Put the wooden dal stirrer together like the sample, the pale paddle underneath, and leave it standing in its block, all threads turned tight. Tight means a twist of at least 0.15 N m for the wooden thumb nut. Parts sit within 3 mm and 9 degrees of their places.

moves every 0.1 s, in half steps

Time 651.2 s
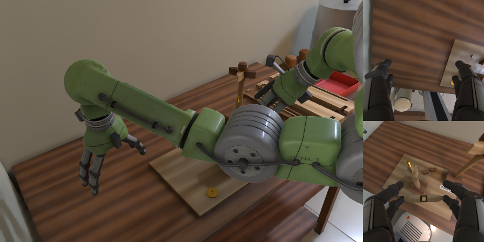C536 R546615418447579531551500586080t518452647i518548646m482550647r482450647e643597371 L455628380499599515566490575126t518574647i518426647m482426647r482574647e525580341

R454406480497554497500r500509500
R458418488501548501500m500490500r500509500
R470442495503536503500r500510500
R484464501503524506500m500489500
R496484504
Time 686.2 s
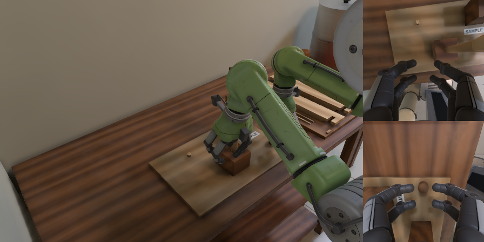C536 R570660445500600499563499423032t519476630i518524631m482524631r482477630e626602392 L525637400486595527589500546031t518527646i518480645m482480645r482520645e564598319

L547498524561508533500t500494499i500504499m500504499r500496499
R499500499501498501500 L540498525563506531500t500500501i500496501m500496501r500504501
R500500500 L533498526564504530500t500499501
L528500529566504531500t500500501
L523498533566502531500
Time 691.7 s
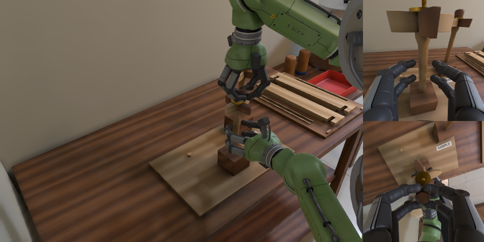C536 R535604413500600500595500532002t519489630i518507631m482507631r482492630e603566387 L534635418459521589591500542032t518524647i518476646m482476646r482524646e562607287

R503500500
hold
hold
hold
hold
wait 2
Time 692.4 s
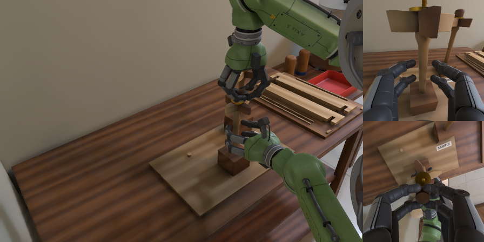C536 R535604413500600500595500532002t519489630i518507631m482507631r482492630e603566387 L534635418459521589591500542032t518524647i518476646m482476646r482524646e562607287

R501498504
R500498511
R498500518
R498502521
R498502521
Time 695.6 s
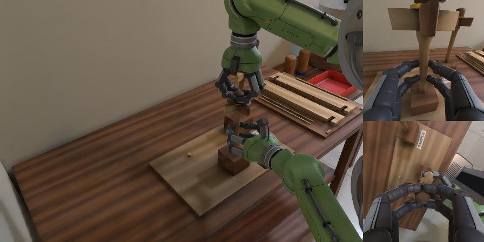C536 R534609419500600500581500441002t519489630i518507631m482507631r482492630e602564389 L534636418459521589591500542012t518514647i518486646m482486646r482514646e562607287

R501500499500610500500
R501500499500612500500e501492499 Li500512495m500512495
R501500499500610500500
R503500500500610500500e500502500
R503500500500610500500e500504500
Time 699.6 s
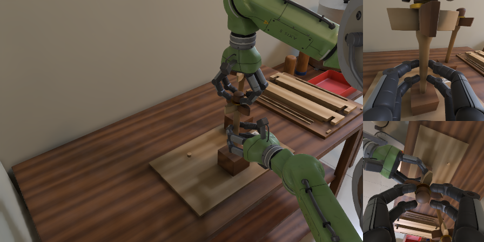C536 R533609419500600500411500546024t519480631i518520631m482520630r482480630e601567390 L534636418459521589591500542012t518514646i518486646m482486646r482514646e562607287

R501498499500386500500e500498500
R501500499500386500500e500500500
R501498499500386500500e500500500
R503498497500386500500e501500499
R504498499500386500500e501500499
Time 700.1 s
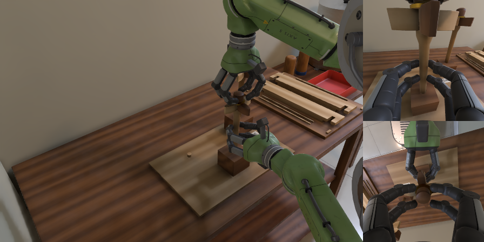C536 R533609419500600500414500449024t519480631i518520631m482520630r482480630e601567390 L534636418459521589591500542012t519514646i518486646m482486646r482514646e562607287

R504498499500386500500e503502500
R504498499500386500500e503500500
R504498499500386500500e501500499
R504500499500386500500e501502499
R504500499500386500500e501502499
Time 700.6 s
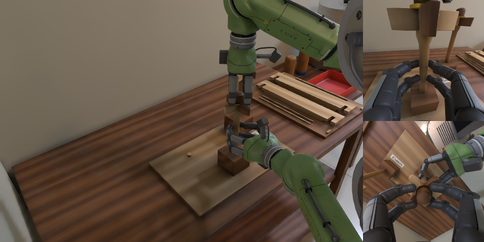C536 R533609419500600500499500400024t519480631i518520631m482520630r482480630e601567390 L534636418459521589591500542012t519514646i518486646m482486646r482514646e562607287

R504498499501384501500e503500500
R504498499501384501500e503500500
R504498499500386500500e503498500
R504498499500386500500e500498500
R503498500500386500500e500500500
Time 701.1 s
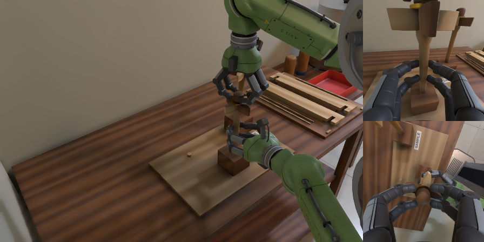C536 R534609419500600500585500447024t519480631i518520631m482520630r482480630e602567389 L534636418459521589591500542012t519514646i518486646m482486646r482514646e562606287

R503500500500386500500e500502500
R503498500501386501500
R503498500501392501500
R504498499500430500500
hold
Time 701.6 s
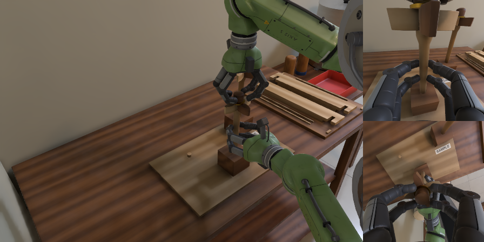C536 R534609419500600500597500526024t519480631i518520631m482520630r482480630e601569390 L534636418459521589591500542012t519514646i518486646m482486646r482514646e562607287

R503498500
hold
Rt500504500i500497500m500498500r500503500
R503498500500502500500t500506500i500495500m500495500r500505500
R501498501500504500500
R501498501500506500500t500503500i500495500m500495500r500505500
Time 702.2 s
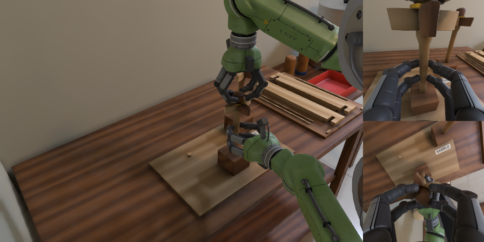C536 R533609419500600500597500525015t519485631i518516631m482516630r482483630e601569390 L534636418459521589591500542012t519514646i518486646m482486646r482514646e562607287

R503500500500506500500t500502500i500495500m500495500r500505500
R504500499500506500500t500502500i500495500m500495500r500500501 Lt500489495i500511496
R504500499501506501500t500503500i500495500m500495500r500499500
R503498497501506501500t500504500i500495500m500495500
R501498499499512501500t500504500i500495500m500501500
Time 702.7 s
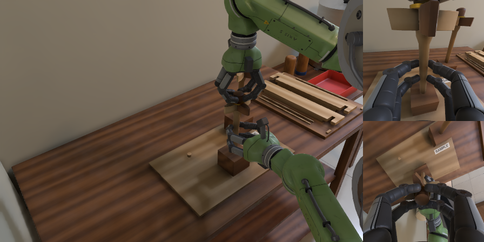C536 R533609420500600500598500520004t519489631i518509631m482510631r482484631e601569390 L534636418459521588591500542012t519513646i518486646m482486646r482514646e562607287

R501498499499538501500t500504500i500495500m500501500
R501498499500568500500t500504500
R503498497500590500500t500504500
R503498497500602500500t500500499i500498499m500498499r500502499
R504500499500608500500i500498498
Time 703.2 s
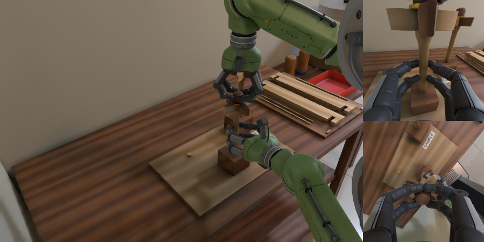C536 R533609419500600500591500460000t519493632i518506632m482512631r482484631e602565389 L534636418459521589591500542012t519513646i518485646m482486646r482514646e562607287

R501500499500610500500t500500498i500497498m500496499r500503499
R501498499500610500500
R501498499500610500500e500488500
R503498500500610500500e499500501
R503498500500608500500
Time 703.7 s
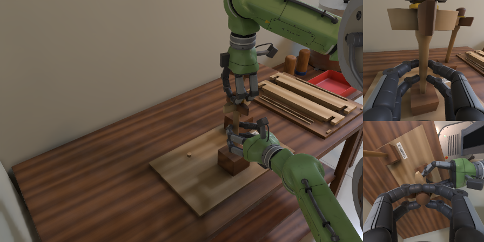C536 R533609419500600500517500401000t519492630i518505630m482510631r482487630e603562389 L534636418459521589591500542012t519513646i518485646m482486646r482513646e562607287

R501498499500608500500e499496501
R501498499499610501500e499502501
R501498499499610501500e499502501
R503498500500610500500e499498501 Li500513495r500489496
R501498501500608500500e497500503
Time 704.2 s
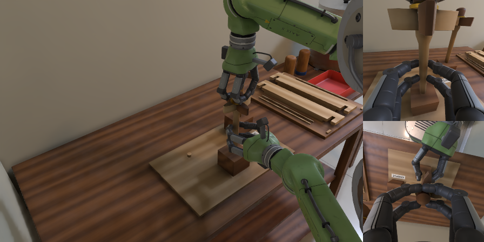C536 R533609419500600500428500431000t519492630i518505630m482510631r482487630e603561389 L534636418459521589591500542012t519513646i518485646m482486646r482513646e562607287

R501498501500610500500e497500503
R503498500500610500500e499500501
R504498502500610500500e499500501
R504498502499610501500e500500503
R504498502499610501500e500498503
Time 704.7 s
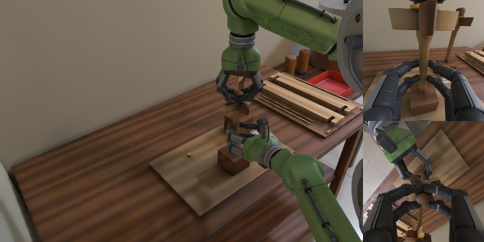C536 R533609419500600500402500521000t519492630i518505630m482509631r482487630e602561389 L534636418459521589591500542012t519514646i518486646m482486646r482513646e562607287

R504500502500610500500e499500501
R504500502500610500500e499500501
R503498500500610500500e499500501
R503498500500610500500e501500501
R504498499500610500500e501500501
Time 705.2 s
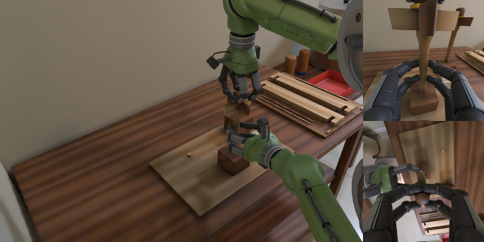C536 R533609420500600500464500593000t519491630i518505630m482509631r482487630e602561389 L534636418459521589591500542012t519514646i518486646m482486646r482514646e562607287

R506500500500608500500e501502501
R506500500500608500500e503502500
R504498499500610500500e503500500
R504498499500610500500
R503498497500602500500e503496500
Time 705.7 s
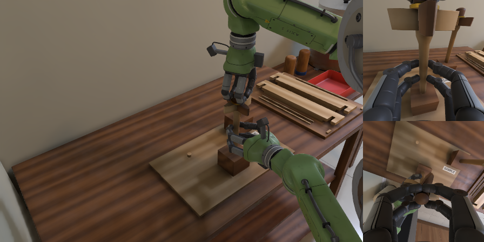C536 R533609420500600500557500582000t519491630i518505630m482508630r482487630e603561389 L534636418459521589591500542012t519513646i518486646m482486646r482514646e562607287

R501498499500566500500
R501498499500526500500
hold
hold
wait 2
R504498499
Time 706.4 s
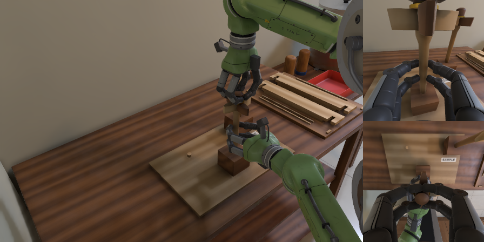C536 R533609420500600500578500562000t519491630i518505630m482508630r482487630e603560389 L534636418459521589591500542012t519513646i518486646m482486646r482513646e562608287

hold
R504498499 Lr500490497
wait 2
R503498500501490501500
R503498500501472501500t500499500i500501500m500502500r500499500
R501498499500438500500t500495500i500507500m500506500r500497500e497518503 Le500498500
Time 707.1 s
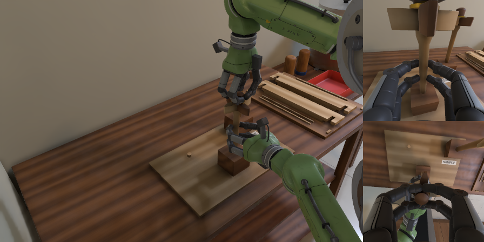C536 R533609420500600500569500572000t519491631i518506631m482509630r482486630e603561389 L534636418459521588591500542012t519513646i518486646m482486646r482514646e562608287

R501498499500406500500t500492501i500511500m500508500r500497501
R501498499500388500500t500492501i500510500m500507500
R503498500500386500500t500496500r500499500
R501498499499386501500i500503500
R501500499500384500500
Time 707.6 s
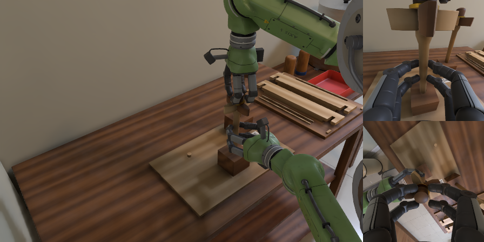C536 R533609420500600500477500597018t519483631i518516630m482517630r482483630e602566390 L534636418459521588591500542012t519513646i518486646m482486646r482514646e562607287

R503500500500386500500e497508500
R501498499500386500500e500498500
R503498497500386500500
R503498497500384500500e500502500
R503498497500384500500e501500499
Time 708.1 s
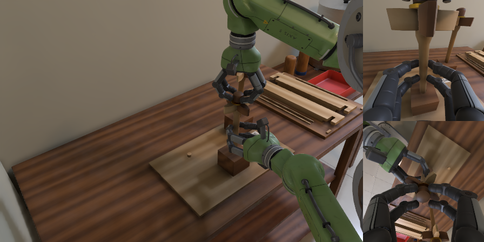C536 R533609419500600500405500530018t519483631i518517630m482517630r482483630e601567390 L534636418459521588591500542012t519513646i518486646m482486646r482514646e562607287

R501498499500386500500e501498499
R503500497500384500500e501500499
R503498497500384500500e501500499
R503498497500386500500e501500499
R504498499500384500500e501500499
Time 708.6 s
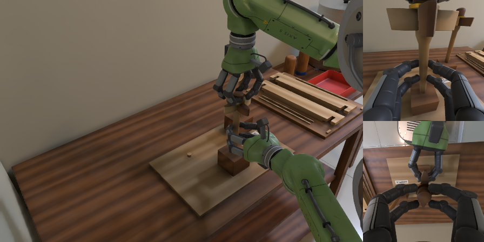C536 R533609419500600500425500434018t519483631i518517630m482517630r482483630e601567390 L534636418459521588591500542012t519513646i518486646m482486646r482514646e562607287

R504498499500384500500e503500500
R504498499500386500500e503500500
R503498500501386501500e503500500
R504500499501384501500e503502500
R504498499500384500500e503500500
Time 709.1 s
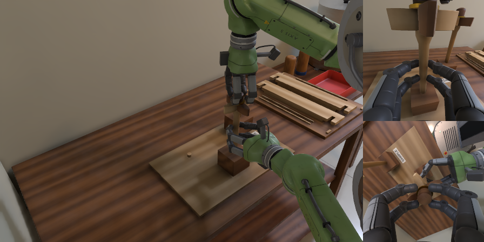C536 R533609419500600500519500402018t519483631i518517630m482517630r482483630e602567389 L534636418459521589591500542012t519513646i518486646m482486646r482514646e562607287

R504498499500386500500e500500500
R503498500500386500500e500500500
R503500500500384500500e500502500
R503498500500384500500e500500500
R503498500501386501500
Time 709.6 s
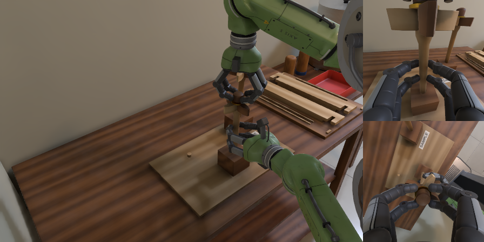C536 R533609419500600500594500465018t519483631i518517630m482517630r482483630e601567390 L534636418459521588591500542012t519513646i518486646m482486646r482514646e562607287

R503498500501386501500
R504500499500392500500
R504498499500430500500
R503498500
R503500500500496500500
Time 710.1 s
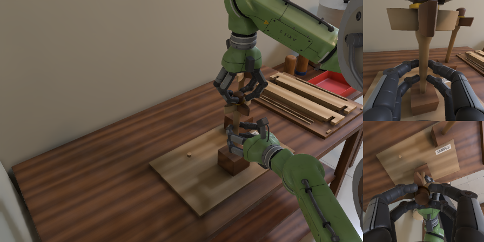C536 R534609419500600500596500526018t519483631i518517630m482517630r482483630e601571390 L534636418459521589591500542012t519513646i518486646m482486646r482514646e562607287

hold
Rt500504500i500497500m500498500
R503498497500504500500t500506500i500495500m500495500
R503498494
R503498494500506500500t500504500i500495500m500495500
R503498497500506500500t500503500i500495500m500495500
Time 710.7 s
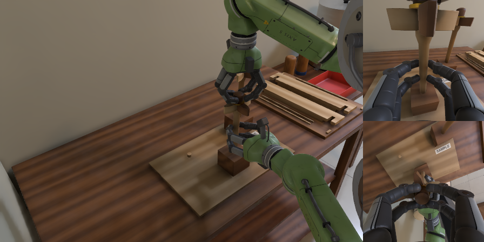C536 R533609419500600500597500524007t519489631i518512631m482512630r482483630e601570390 L534636418459521588591500542012t519513646i518486646m482486646r482514646e562607287

R501498499500506500500t500503500i500495500m500495500
R503500500500512500500t500504500i500495500m500495500
R504500499500538500500t500504500i500495500m500501500
R503498497500568500500t500504500m500501500
R503498497501592501500t500500499i500499499m500498499r500502500 Li501513494m501511496r501490496
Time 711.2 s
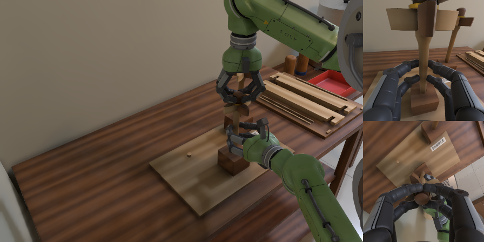C536 R534609419500600500600500496000t519493632i518506631m482510631r482483630e601569390 L534636418459521589591500542012t519513646i518486646m482486646r482514646e562607287

R503498497501604501500
R503498497499608501500t500501498i500498498m500495498r500502499
R501498499499610501500m500496499
R501498499500610500500
R501498499500608500500r500501500
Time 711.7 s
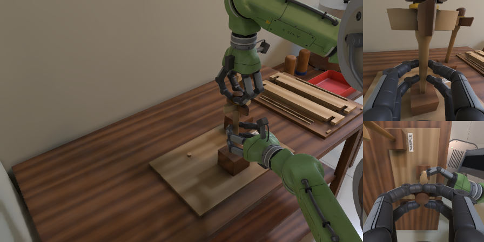C536 R533609419500600500554500416000t519492631i518506630m482508631r482485630e603563389 L534636418459521589591500542012t519513646i518485646m482486646r482513646e562607287

R501498499500608500500e500490500
R501500499500610500500e499500501
R501500499500610500500e499500501
R503498500500610500500e499500501
R503498500500610500500e497502503
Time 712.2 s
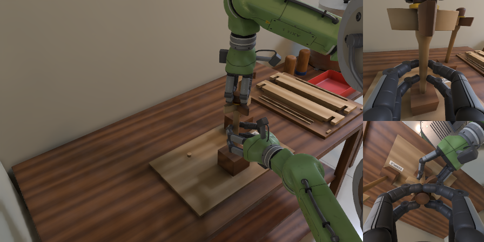C536 R533609418500600500461500408000t519492631i518506630m482508631r482486630e603562389 L534636418459521589591500542012t519513646i518486646m482486646r482513646e562607287

R503498500500610500500
R501498501499610501500e500498503
R503498500499610501500e500500503
R503500500500610500500e500502503
R503498500500610500500e499502501
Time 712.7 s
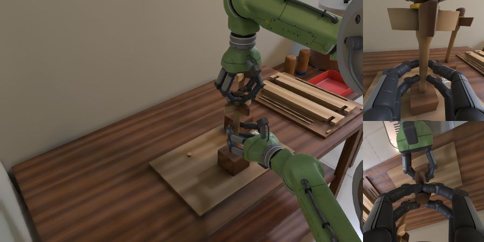C536 R533609419500600500404500472000t519492631i518506630m482508631r482486630e603561389 L534636418459521589591500542012t519513646i518486646m482486646r482514646e562607287

R503498500500610500500e500500503
R503498500500608500500e501500501
R504498502500610500500e500504503
R504498502499610501500
R504498499499610501500e501500501 Le500500500
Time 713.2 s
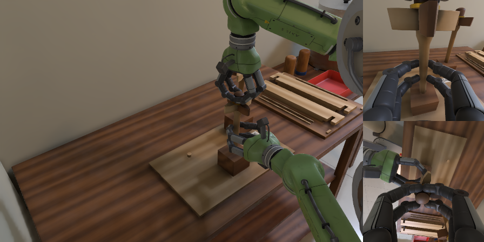C536 R533609419500600500430500572000t519492631i518506630m482508631r482486630e603561389 L534636418459521589591500542012t519513646i518486646m482486646r482514646e562608287

R504498499500610500500e503502500
R504500499500610500500e503502500
R504500499500610500500e503500500
R504498499500610500500e500504500
R504498499500610500500
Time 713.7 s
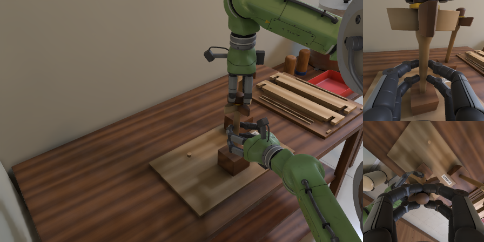C536 R533609419500600500521500598000t519492631i518506630m482507631r482486630e603562389 L534636418459521589591500542012t519513646i518486646m482486646r482514646e562607287

R504498499500610500500e503492500 Le500500500
R504498499500602500500e501498499
R503498497500566500500
R501498499500526500500
R501498499
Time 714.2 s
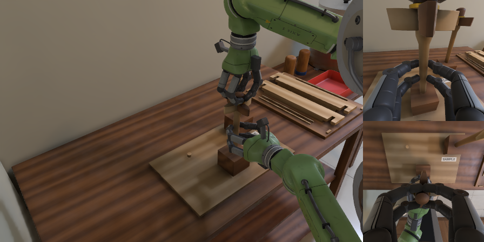C536 R533609419500600500578500562000t519492631i518506630m482507631r482486630e603560389 L534636418459521589591500542012t519513646i518486646m482486646r482514646e562607287

Li501512496m501511496r501490497
R504498499501498501500 Li501513495m501511496r501490497
R504498499501488501500t500499499i500501500m500501499r500499500
R501498499500472500500t500494500i500507501m500506500r500498501
R501500499500438500500t500491501i500511501m500509500r500498501
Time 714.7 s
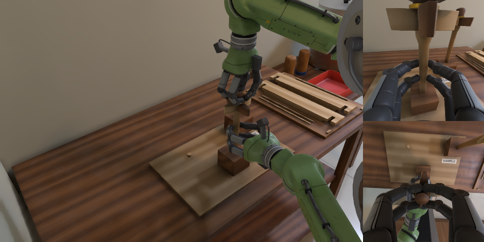C536 R533609419500600500572500569001t519490630i518507630m482509631r482485630e603561389 L534636418459521589591500542012t519513646i518486646m482486646r482514646e562607287

R501500499500406500500t500493500i500510500m500509500e494522503 Le500498500
R503500500500390500500r500499500
R503498500500386500500m500502500
R501498499500384500500
R501498499500384500500
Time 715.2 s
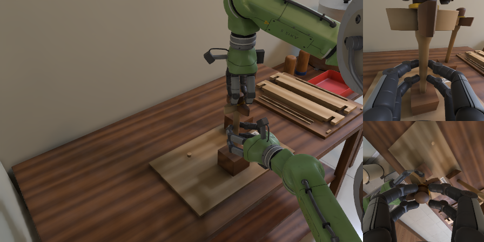C536 R533609419500600500487500599018t519483630i518517631m482517631r482483631e602566389 L534636418459521588591500542012t519513646i518486646m482486646r482514646e562607287

R501498499500386500500e499506501
R501498499500386500500
R501500499500384500500e500500500
R501500499499384501500
R503498497500386500500e503500500
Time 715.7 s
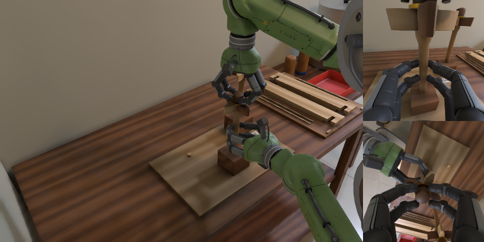C536 R533609419500600500408500540018t519483630i518517631m482517631r482483631e601567390 L534636418459521588591500542012t519513646i518486646m482486646r482514646e562607287

R504498499500386500500e501498499
R503498497500386500500e501498499
R503498497500384500500e500502500
R503498497501384501500e501500499
R504498499500384500500e501500499
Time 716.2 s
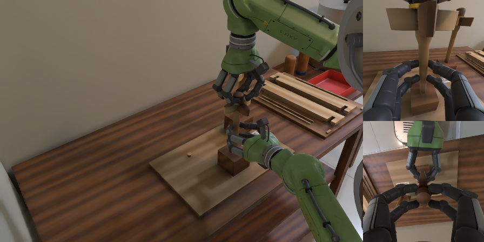C536 R533609419500600500419500442018t519483630i518517631m482517631r482483631e601567389 L534636418459521588591500542012t519513646i518486646m482486646r482514646e562607287

R504500499500386500500e500500500
R503498500500386500500e500502500 Li501513495m501511496r501490496
R503498500501384501500e501500499
R504498499501384501500e503500500
R504500499500384500500
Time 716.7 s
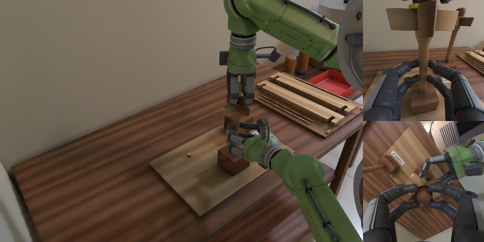C536 R533609419500600500508500400018t519483630i518517631m482517631r482483631e602568389 L534636418459521588591500542012t519513646i518486646m482486646r482514646e562606287

R504498499500386500500e500502500
R504498499500384500500e503498500
R504498499501384501500e504494499
R504500499500384500500e503498500
R503498500500384500500
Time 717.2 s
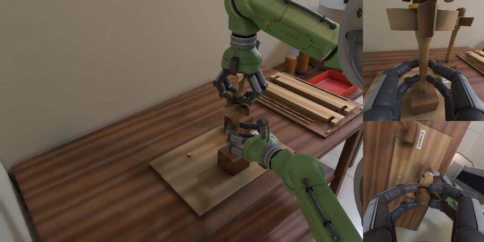C536 R533609419500600500590500456018t519483630i518517631m482517631r482483631e602567389 L534636418459521588591500542012t519513646i518486646m482486646r482514646e562606287

R503500500500386500500
R503500500501392501500
R503498500501430501500
hold
R503498500500496500500
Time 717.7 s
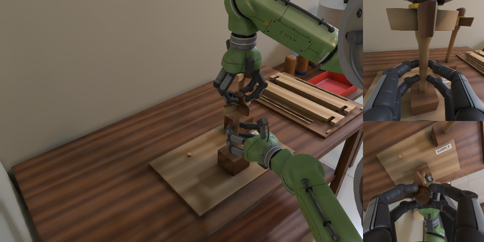C536 R533609419500600500597500526018t519483630i518517631m482517631r482483631e601571390 L534636418459521588591500542012t519513646i518486646m482486646r482514646e562606287

hold
hold
R504498499500504500500t500504500i500497500m500497500r500503500
Rt500506500i500495500m500495500r500505500
R503498497500506500500i500495500m500495500r500505500
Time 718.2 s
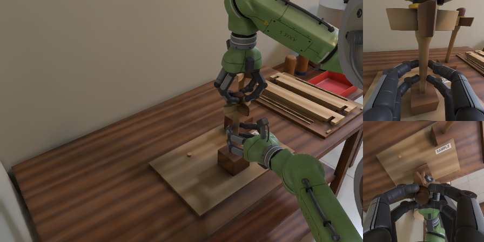C536 R534609419500600500597500525013t519486630i518515631m482515631r482485631e601571390 L534636418459521589591500542012t519513646i518486646m482486646r482514646e562606287

R501498499500506500500t500504500i500495500m500495500r500505500
R503498500500508500500i500495500m500495500r500505500 Lt499490496i501513495m501511496r501490496
R503498500500512500500t500503500i500495500m500495500r500501500 Li501513495m501511496r501490496
R504500499500538500500t500503500i500495500m500495500 Li501513495m501511496r501490496
R503500497501568501500t500504500i500495500m500495500
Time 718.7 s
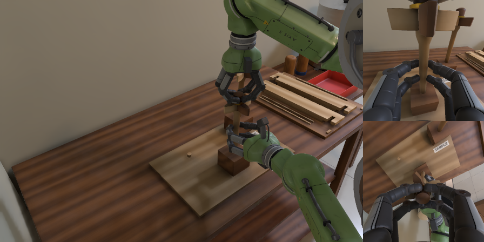C536 R533609419500600500599500511001t519491631i518508631m482508631r482489631e601569390 L534636418459521589591500542012t518513646i518486646m482486646r482514646e562606287

R503498497500590500500t500500499i500499499m500498499r500503499
R503498497499602501500m500499498
R501500499500608500500
R501498499500610500500
R501498499500610500500
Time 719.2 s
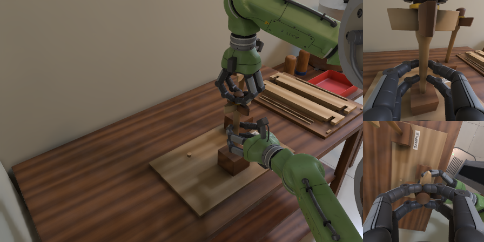C536 R533609419500600500570500429001t519491630i518507630m482508631r482491631e602564389 L534636418459521589591500542012t518513646i518486646m482486646r482513646e562606287

R501498499500610500500
R501498499500610500500e501490499
R501498499500610500500e500504500
R503498500500610500500
R503498500500610500500e500496500
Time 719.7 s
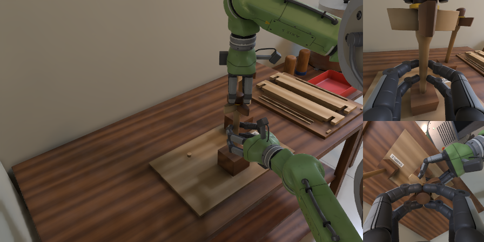C536 R533609419500600500480500402001t519491630i518507630m482508631r482491630e603562389 L534636418459521589591500542012t518513646i518486646m482486646r482513646e562606287

R503498500500610500500e499502501
R501498499500610500500e499502501
R501498499500610500500e499498501
R503498500499610501500e499498501
R503498500499610501500e500500503
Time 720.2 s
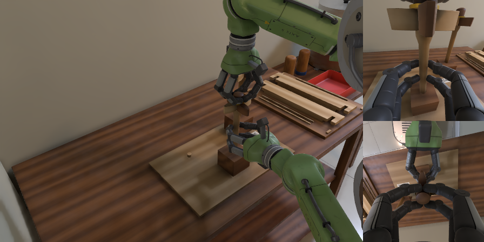C536 R533609419500600500407500463001t519491630i518507630m482508631r482491630e603562389 L534636418459521589591500542012t518513646i518486646m482486646r482513646e562607287

R503498500500610500500e499502501
R503498500500610500500e499500501
R503498500500610500500e500500500
R503498500500610500500e501500501
R503498500500610500500e500502500
